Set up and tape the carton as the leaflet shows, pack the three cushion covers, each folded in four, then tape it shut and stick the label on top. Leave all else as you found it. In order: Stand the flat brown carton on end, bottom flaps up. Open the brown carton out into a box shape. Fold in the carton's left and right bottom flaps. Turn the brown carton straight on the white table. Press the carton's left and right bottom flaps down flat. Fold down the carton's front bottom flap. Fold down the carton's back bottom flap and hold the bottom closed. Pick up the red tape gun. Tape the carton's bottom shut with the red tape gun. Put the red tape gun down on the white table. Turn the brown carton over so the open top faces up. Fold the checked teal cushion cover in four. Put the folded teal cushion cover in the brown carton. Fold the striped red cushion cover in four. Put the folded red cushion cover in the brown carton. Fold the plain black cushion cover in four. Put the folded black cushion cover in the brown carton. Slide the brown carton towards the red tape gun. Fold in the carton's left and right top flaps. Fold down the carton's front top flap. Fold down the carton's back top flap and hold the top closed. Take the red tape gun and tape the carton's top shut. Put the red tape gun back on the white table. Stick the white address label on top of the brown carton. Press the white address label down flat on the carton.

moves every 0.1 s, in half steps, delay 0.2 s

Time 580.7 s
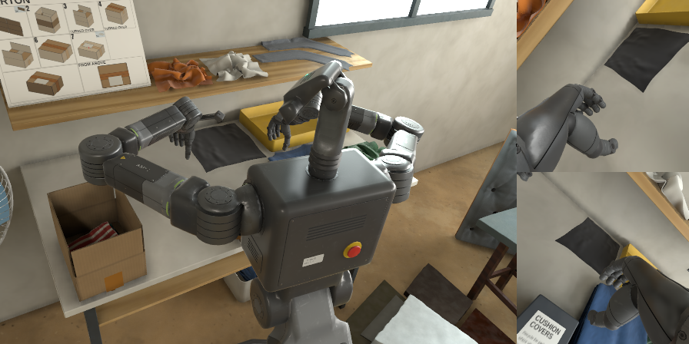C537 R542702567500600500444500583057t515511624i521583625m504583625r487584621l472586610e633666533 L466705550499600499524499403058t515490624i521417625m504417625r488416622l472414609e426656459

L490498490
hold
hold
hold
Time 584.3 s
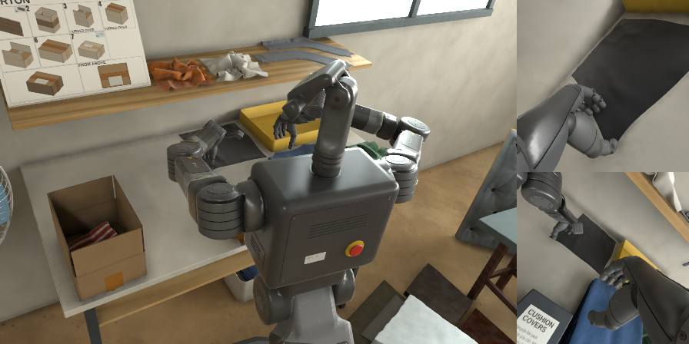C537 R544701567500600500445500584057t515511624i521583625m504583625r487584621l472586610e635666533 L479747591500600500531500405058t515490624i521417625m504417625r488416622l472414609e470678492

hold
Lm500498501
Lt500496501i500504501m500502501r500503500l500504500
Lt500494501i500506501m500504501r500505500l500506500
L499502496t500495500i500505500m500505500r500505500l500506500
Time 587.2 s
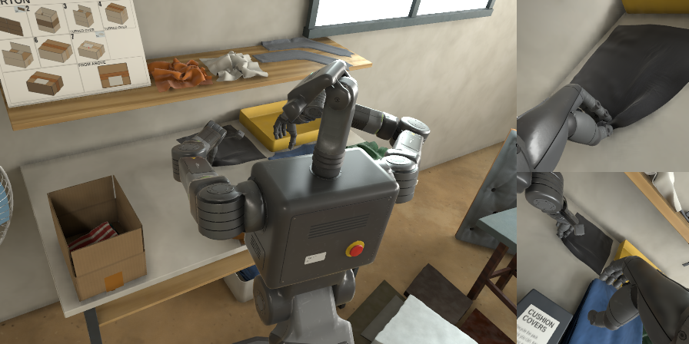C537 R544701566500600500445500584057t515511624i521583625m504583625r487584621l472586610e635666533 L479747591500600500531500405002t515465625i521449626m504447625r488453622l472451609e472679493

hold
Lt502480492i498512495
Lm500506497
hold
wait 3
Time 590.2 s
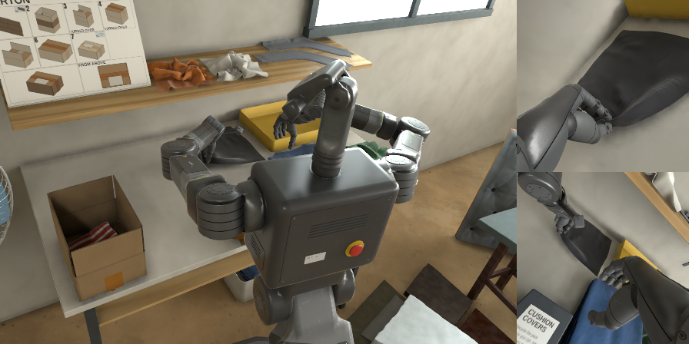C537 R544701566500600500445500584057t515511624i521583625m504583625r487584621l472586610e635666533 L478741589500600500531500405000t515462625i522448626m503447625r488453622l472451609e465676491

L498498498
hold
hold
B500501501
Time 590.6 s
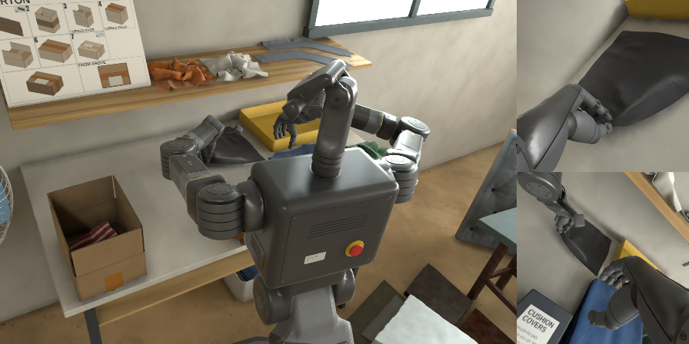C537 R544701567500600500445500584057t515511624i521583625m504583625r487584621l472586610e635666533 L477741589500600500531500405000t515462625i522448626m503447625r488453622l472451609e465676491

B499509511
B496522528
L493498493500500500500 B493534544
B491540551
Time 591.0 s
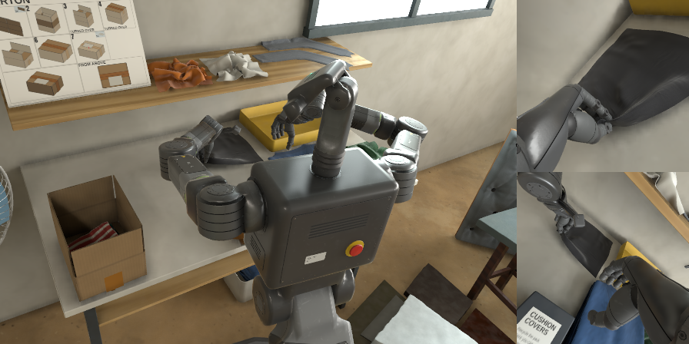C537 R537701565499600500442500582057t515511624i521583625m504583625r487584621l472586610e628666534 L470741585500600500534500406000t515462625i522448626m503447625r488453622l472451609e459676485

B492537547
B495527534
B498512516
hold
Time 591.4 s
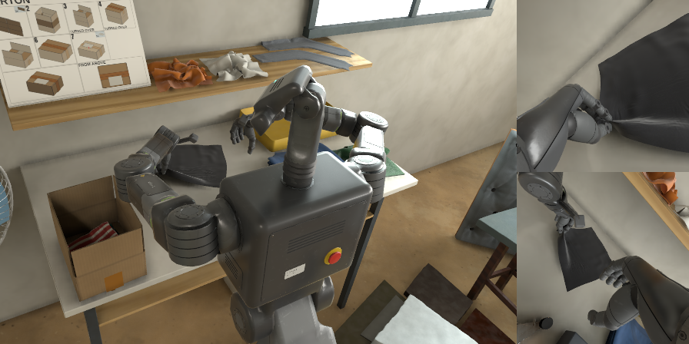C537 R506700551501600501432500573057t515511624i521583625m504583625r487584621l472586610e605666535 L436741563501600500546500411000t515462625i522448626m503447625r488453622l472451609e443676467

hold
hold
hold
hold
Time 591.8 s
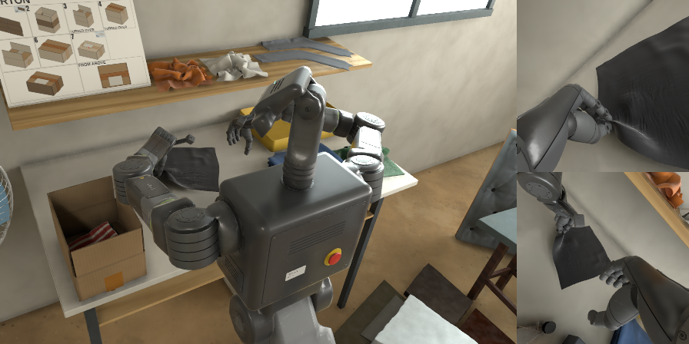C537 R506701552500600500431500573057t515511624i521583625m504583625r487584621l472586610e601666535 L436741563499600500547500412000t515462625i522448626m503447625r488453622l472451609e440676463

hold
hold
hold
hold
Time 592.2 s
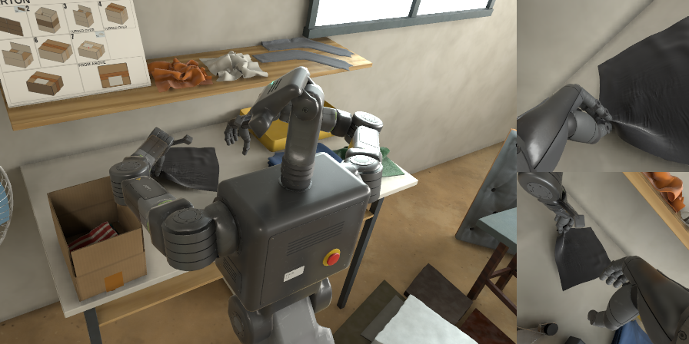C537 R504701551500600500431500572057t515511624i521583625m504583625r487584621l472586610e600666535 L435741562500600500547500412000t515462625i522448626m503447625r488453622l472451609e440676463

hold
hold
R495502493 L498498486
R492510491 L497498472500502500500
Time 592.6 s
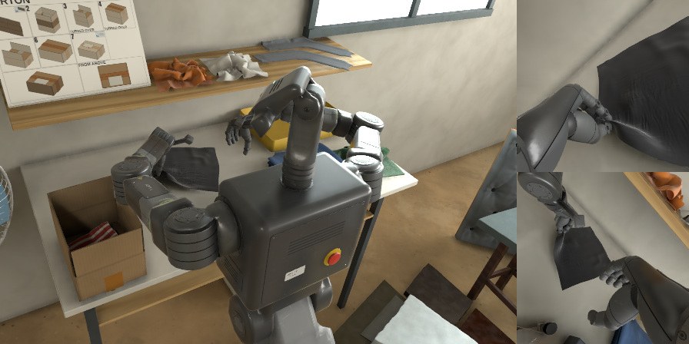C537 R505701552500600500431500573057t515511624i521583625m504583625r487584621l472586610e600666535 L435741562500600500547500412000t515462625i522448626m503447625r488453622l472451609e440676463

R488520488 L496500458500504500500
R483526485 L499500447500506500500
R481530485 L499502441500506500500
R483534485 L501502441500506498500
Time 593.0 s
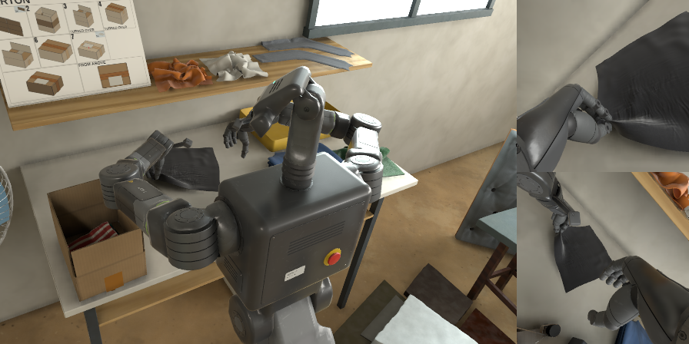C537 R502705550500600500431500572057t515511624i521583625m504583625r487584621l472586610e598668535 L435742555499600500545500410000t515462625i522448626m503447625r488453622l472451609e431676456

R483536487 L506500442500508498500
R483538487500498500500 L508500444500508498500e464496456
R482542489 L510502443500508500500e466494457
R482544489 L510500445500508500500
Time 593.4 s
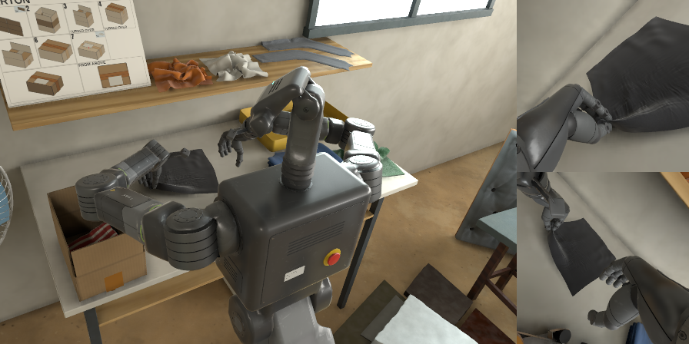C537 R499713547500600500431500572057t515511624i521583625m504583625r487584621l472586610e595672535 L436742542500600500540500408000t515462625i522448626m503447625r488453622l472451609e422676446

R480546489500498500500 L512502445498508498500
R482546491 L513500449500508498500
R487538494 L513500459500506500500
R489526496502498502500 L511500470500504500500
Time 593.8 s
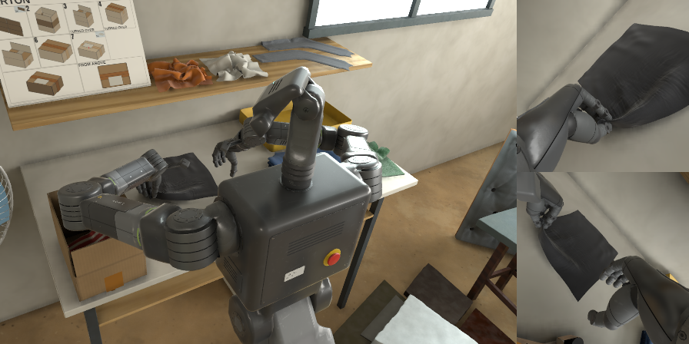C537 R495723546501600500430501571057t515511624i521583625m504583625r487584621l472586610e591677534 L438743531500600500534500406000t515462625i522448626m503447625r488453622l472451609e416676437

R495512497 L507500482
hold
R502498498
hold
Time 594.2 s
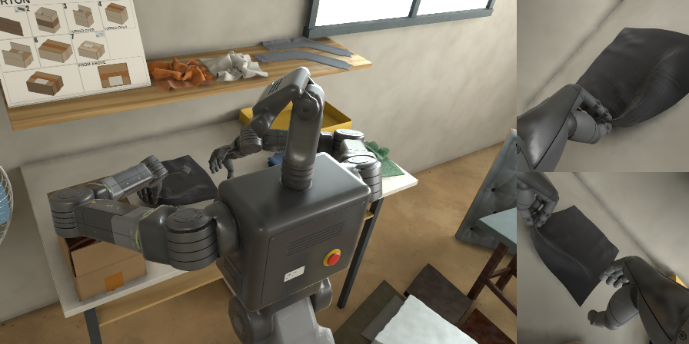C537 R493727545500600500429500571057t515511624i521583625m504583625r487584621l472586610e590680533 L439743527500600501533500406000t515462625i522448626m503447625r488453622l472451609e414676433

R500498498
R494504501
R489512506
R481522509e482504501
R478528512500498500500
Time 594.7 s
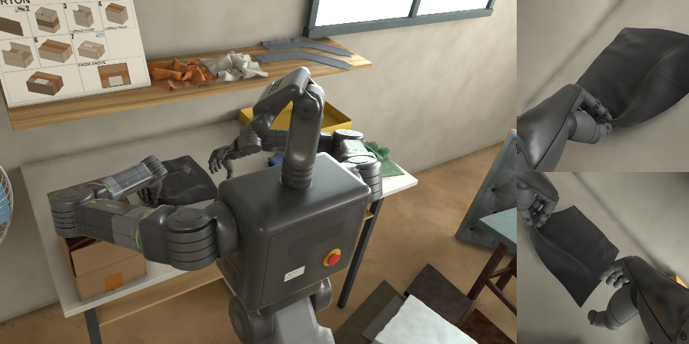C537 R492728546500600500429500571057t515511624i521583625m504583625r487584621l472586610e590680533 L439743527500600500533500406000t515462625i522448626m503447625r488453622l472451609e414676434

R477532510
R481536509500498500500 L500498498500502500500
R483538507
R487538504
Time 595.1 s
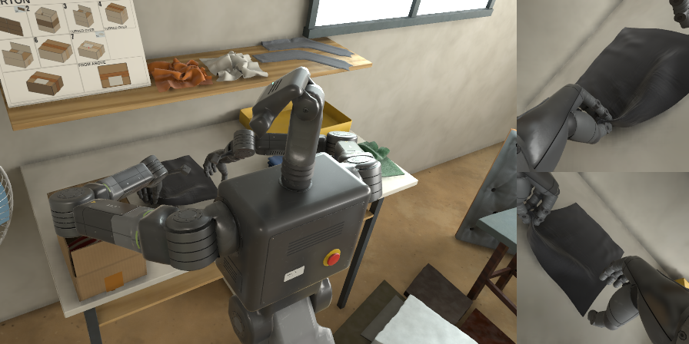C537 R487735548500600500428500570057t515511624i521583625m504583625r487584621l472586610e585682533 L439743527500600500533500405000t515462625i522448626m503447625r488453622l472451609e414676434

R488540502
R492540501
R496534499
R498522498
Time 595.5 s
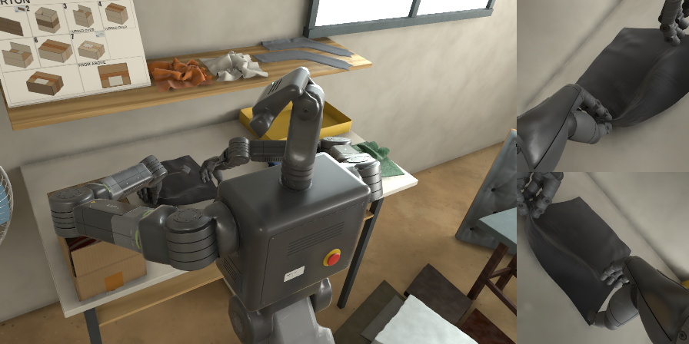C537 R484743550500600500428500570057t515511624i521583625m504583625r487584621l472586610e582686532 L439743527500600500532500405000t515462625i522448626m503447625r488453622l472451609e414676433

R500512498
hold
hold
Rm501501500 L502498500
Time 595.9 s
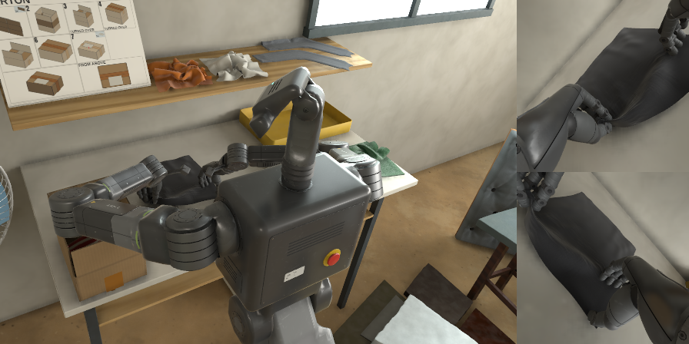C537 R484748550500600500428500570057t515511624i521583625m504583625r487584621l472586610e581689531 L439743527500600500532500405000t515462625i522448626m503447625r488453622l472451609e414676433

Rt500504500i500497500m500498500r500497500l500499500
Rt500506500i500495500m500495500r500495500l500496500
Rr500495500
Rt500505500i500495500m500495500r500495500l500497499
Rt500505500i500495500m500495500r500495500l500497500
Ri500495500m500495500r500495500l500496500
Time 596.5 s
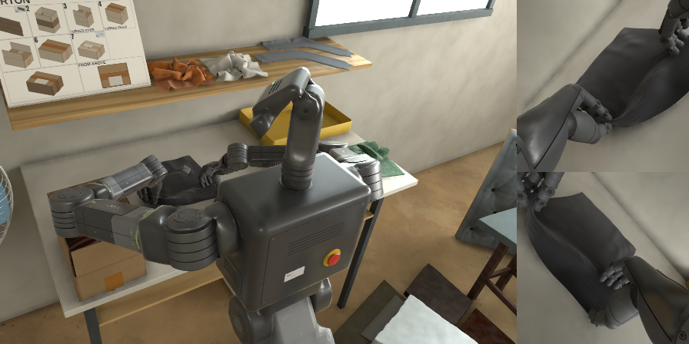C537 R484748550500600500428500570050t515514624i521579625m504579625r487579621l473583610e580689531 L439743527500600500532500405000t515462625i522448626m503447625r488453622l472451609e414676434

Rt500504500i500495500m500495500r500495500l500495500
Rt500504500i500495500m500495500r500496500
Rt500504500i500494500m500495500r500496500l500496500
Rt500504500i500494500m500495500r500496500l500495500
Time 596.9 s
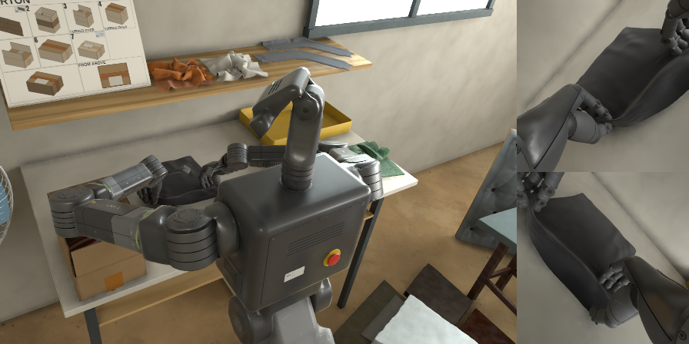C537 R484748550500600500428500570042t515517624i521574626m504573625r487573621l473578609e580689531 L439743527500600500532500405000t515462625i522448626m503447625r488453622l472451609e414676434

Rt500504500i500494500m500495500r500496500l500495500
Rt500505500i500494500m500495500r500496500l500495500
Ri500493499m500495500r500496500l500495500
Rt500505500i500493499m500495500r500496500l500495500
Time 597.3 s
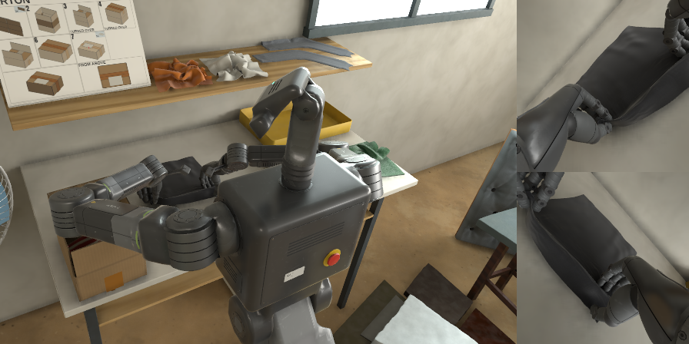C537 R484747550500600500428500570032t515520624i521568626m504566625r487568621l472572609e580689531 L439743527500600500532500405000t515462625i522448626m503447625r488453622l472451609e414676434

Rt501505500i500494500m500495500r500496500l500495500
Rt501505500i500496500m500495500r500496500l500495500
Rt500506500i500495500m500495500r500496500l500495500
Rt500506500i499494500m500495500r500496500l500495500
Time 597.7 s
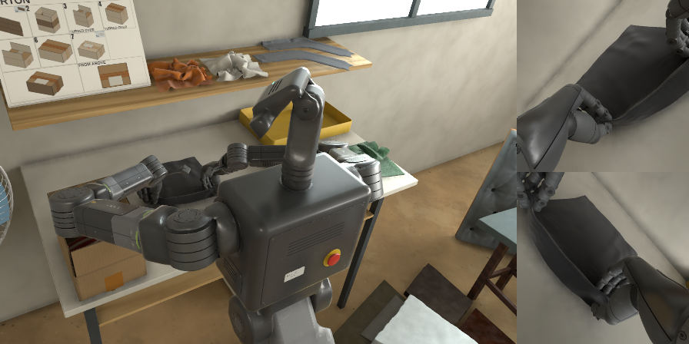C537 R484747549500600500428500570020t515525624i522560626m504559625r487562621l472565609e580689531 L439743527500600500532500405000t515462625i522448626m503447625r488453622l472451609e414676434

Rt500506500i499495500m500495500r500496500l500495500
Rt500507500i500494500m500495500r500496500l500495500
Rt500507500i500494499m500495500r500496500l500494500
Rt501507500i500493499m500494500r500495500l500494500
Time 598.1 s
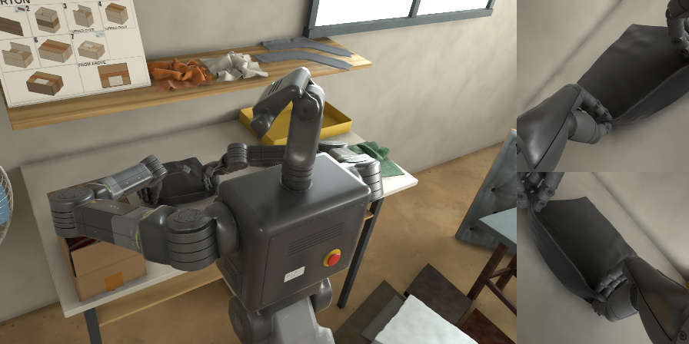C537 R484747550500600500428500570008t515530625i521555626m504553625r487557621l472558609e580689531 L439743527500600500532500405000t515462625i522448626m503447625r488453622l472451609e414676434

Rt501507500r500495500l501494500
Rt501508498m500498499r500493500
Rt502516495i499492497m501495497
Rt502523492i499488495m501493496
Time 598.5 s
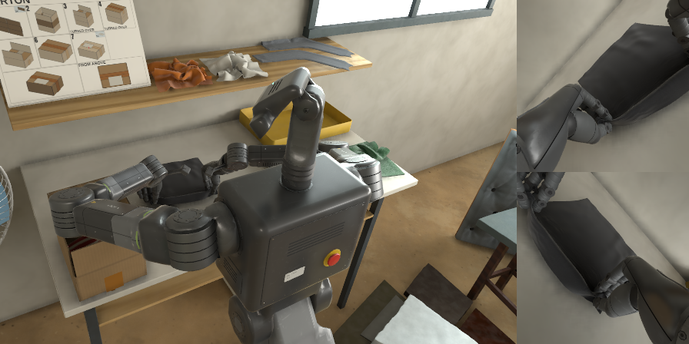C537 R484747550500600500428500570001t514533626i521550626m504549627r487552621l472551610e580689531 L439743527500600500532500405000t515462625i522448626m503447625r488453622l472451609e414676434

Rt503523492
hold
hold
hold
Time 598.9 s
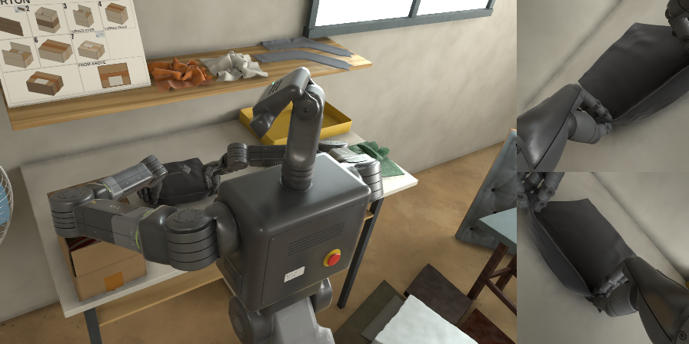C537 R484747550500600500428500570000t515534625i524548625m504549626r487547621l473549609e580689531 L439743527500600500532500405000t515462625i522448626m503447625r488453622l472451609e414676434

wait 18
R504496497 L503496495
R504486497 L506494491
R502474498 L510492486500502500500
R504464497e501478508 L513488481
R505460493 L514482477500502500500
R508462488 L516476477
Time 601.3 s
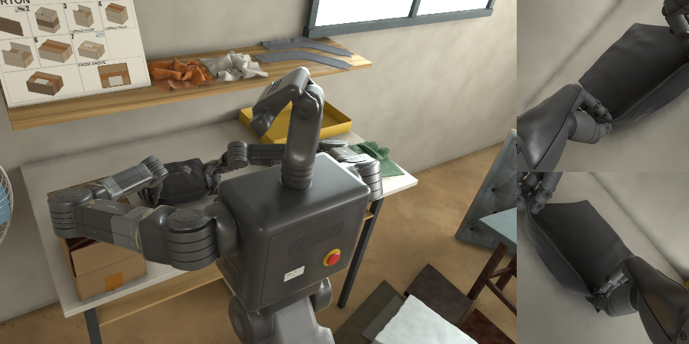C537 R484745549500600500428500570000t515534625i524548625m504549626r487547621l473549609e581688531 L440743526500600500531500405000t515462625i522448626m503447625r488453622l472451609e414676432

R511468482 L514474477
R513472481 L514472477
R515474479 L514472477e490482490
R516476475 L516472475
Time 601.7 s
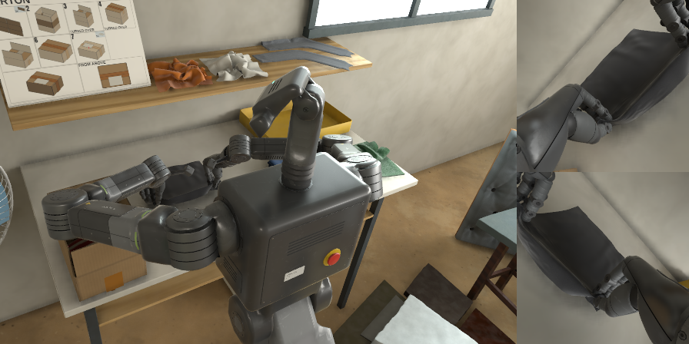C537 R486737547500600500428500570000t515534625i524548625m504549626r487547621l473549609e583683533 L443738521500600501531500405000t515462625i522448626m503447625r488453622l472451609e412674429

R517478472 L517476472
R517482472 L517480472
R514486477 L514486477
R511492482 L511490484
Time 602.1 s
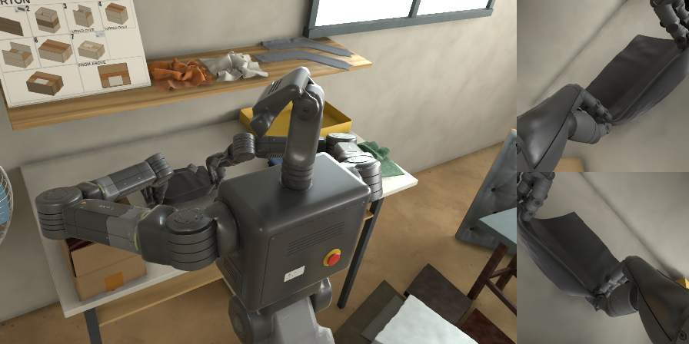C537 R488733542500600500428500570000t515534625i524548625m504549626r487547621l473549609e586683533 L446733516500600501531500405000t515462625i522448626m503447625r488453622l472451609e410672427

R506496489 L506496491
hold
L502498498
hold
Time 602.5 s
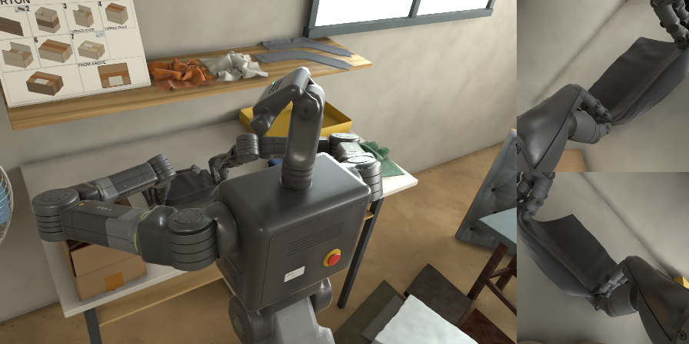C537 R491731539500600500428500570000t515534625i524548625m504549626r487547621l473549609e587683533 L448731513500600500531500405000t515462625i522448626m503447625r488453622l472451609e409671425

R500496500 L500496500
R499492504 L499492504
R497488509 L496488511
R493486518 L491488520
R488488525 L489490526498500500500
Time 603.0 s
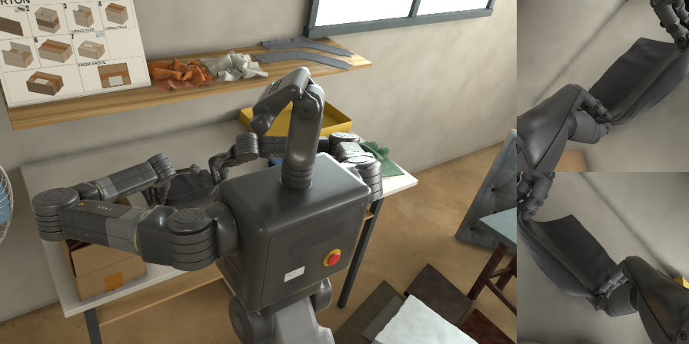C537 R490730540500600500428500570000t515534625i524548625m504549626r487547621l473549609e587682533 L448730514500600500531500405000t515462625i522448626m503447625r488453622l472451609e409671426

R487494529498500498500 L487494531496500499500
R487500529495500495500e479486506 L486500533493500497500
R485502531495500493500 L484502533493500497500
R485504529495500493500 L483504531493500497500
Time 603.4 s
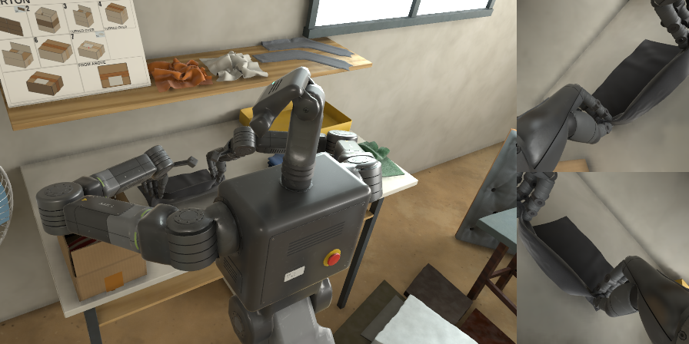C537 R487729546502600498428503570000t515534625i524548625m504549626r487547621l473549609e584680534 L445729520501600497531497405000t515462625i522448626m503447625r488453622l472451609e411670431

R485506529495500495500 L485506531494500499500e514492530
R487508529495500495500 L485508531494500499500
R487512529495498495500 L485512531494502499500
R487516527495498497500 L487516529493502497500
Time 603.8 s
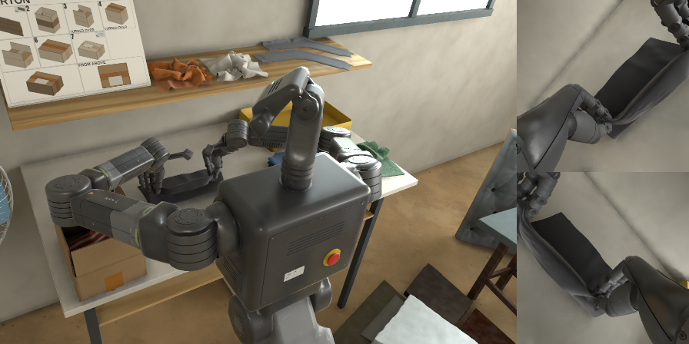C537 R484731552507600494428509569000t515534625i524548625m504549626r487547621l473549609e578679534 L441731527503600492530491405000t515462625i522448626m503447625r488453622l472451609e414669437

R486518525497498496500 L487518527493502497500
R488520525497498496500 L486520525494502499500
R488520525497500494500 L488522525496500499500
R490522524497500496500 L488522523496500499500
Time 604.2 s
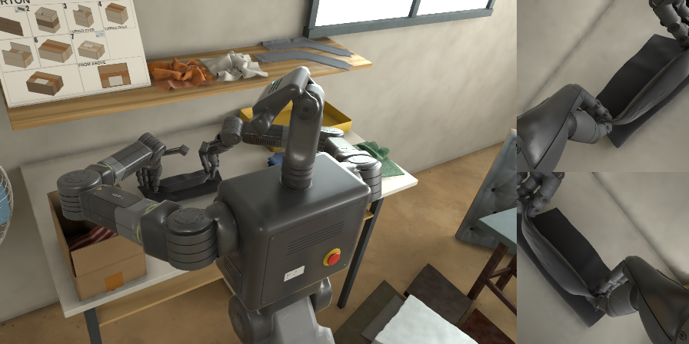C537 R481735558510599491428514568000t515535625i524548625m504549626r487547621l473549609e573679534 L438735534504599486528486405000t515462625i522448626m503447625r488453622l472451609e418670443

R489524520497500496500 L487522521496500499500
R489524518497500496500 L489524520496500501500
R492520514498500498500 L493520516498500500500
R496514509 L496514509498500500500
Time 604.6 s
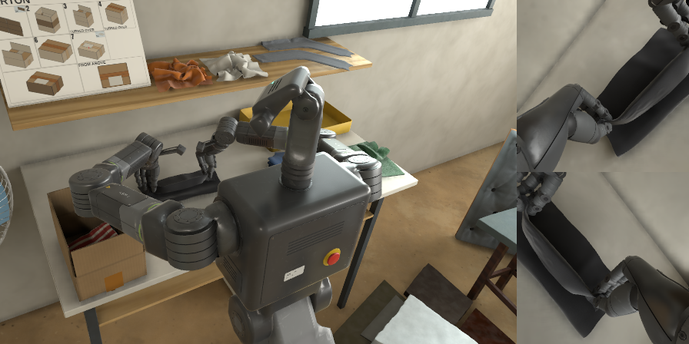C537 R479741563514598488428518567000t515535625i524548625m504549626r487547621l473549609e567681533 L436741539505598483528482406000t515462625i522448626m503447625r488453622l472451609e423673448

R499506504500500500500 L499506504
L500500500
hold
hold
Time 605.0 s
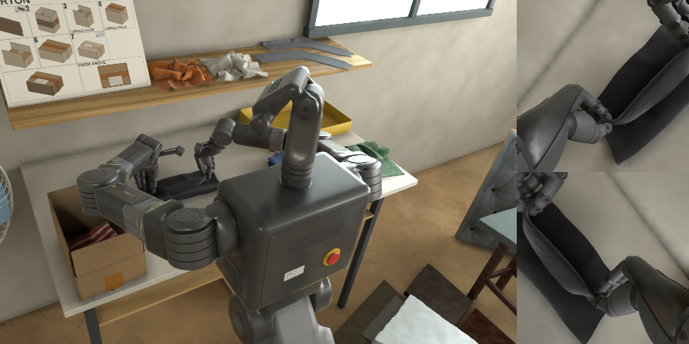C537 R478743564514598487428519567000t515535625i524548625m504549626r487547621l473549609e565682532 L435743540505598482528481406000t515462625i522448626m503447625r488453622l472451609e425674450

R498498502 L503498493
R497500507 L506498491
hold
R500498500 L501498496
hold
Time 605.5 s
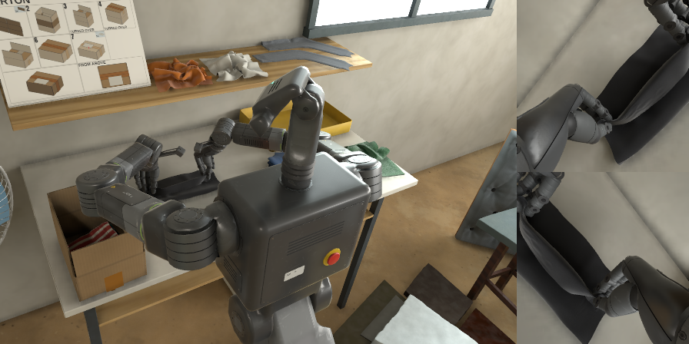C537 R478743565514598487428519567000t515535625i524548625m504549626r487547621l473549609e564682532 L436743539505598482528481406000t515462625i522448626m503447625r488453622l472451609e424674449

hold
Ri496491496r500501500 Lt502481493
Rt501513496i498498499m500501499r500508501l498506501 Lt501490496i498503498m501499499r499493501l499494501
Rt501496499i500515502m500511499r499517502l497519501 Lt500508499i499485501m501487500r499480502l498484502
Rt501484499i500525501m500523501r500526501l499523500 Lt500520500i499479500m501480500r499471501l499477501
Rt500480500i499524500m501524500r501517499l502521499 Lt500523501i500482499m500483500r501481500l502479499
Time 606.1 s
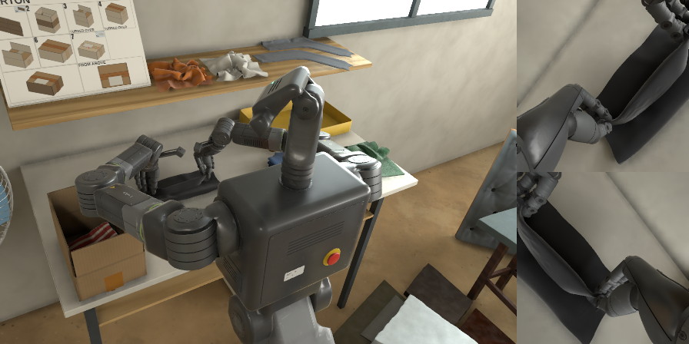C537 R477743565514598487428519567000t514535625i522550625m504551626r487552622l472553610e564682532 L436743539505598482528481406001t515461624i521446626m504445625r487449623l471447610e424674449

Rt500486500i499516499l502512499 Lt500514501i500488499m500489500r501492498
Rt500495500m500506499r500506499l501506499 Lt500505500r501497498l501494499
Rr500505500
hold
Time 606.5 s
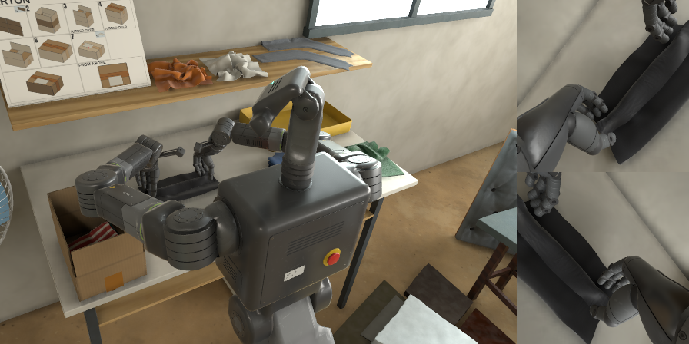C537 R478743565514598487428519567042t515518625i521575626m504575626r488572622l472577610e564682532 L436743539505598482528481406041t515482625i521426625m504426625r487426623l472424610e424674449

hold
hold
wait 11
R502504500505500505500t500495500i500504500m500505500r500505500l500504500 L502506500507500503500t500505500i500496500m500495500r500495500l500495500
R502512498510500510500t500494500i500505500m500506500r500506500l501504500 L504512501513500504500t500506500i500494500m500494500r500494500l501494500
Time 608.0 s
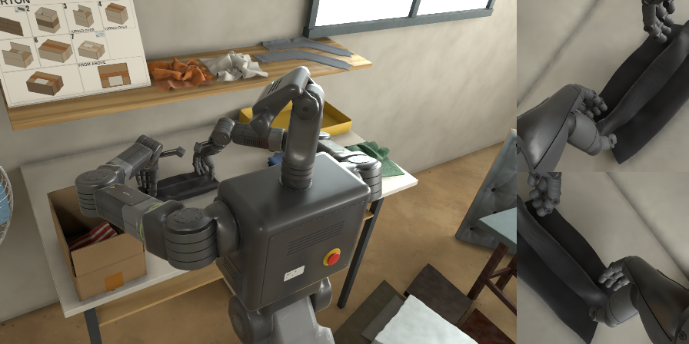C537 R478743565514598487428519567044t515517625i521577626m504576625r488577622l472579609e564682532 L436743539505598482528481406044t515482624i521424625m504424625r488423621l472422609e424674449

R502512500510500510500l500504500 L505512503515500503500
R497506505510500510500l500503500 L501506506515500503500l500498500
R492502512508500509500 L494502511511500504500t500501500e500500502
R489500516e490496500 L489500518507500503500
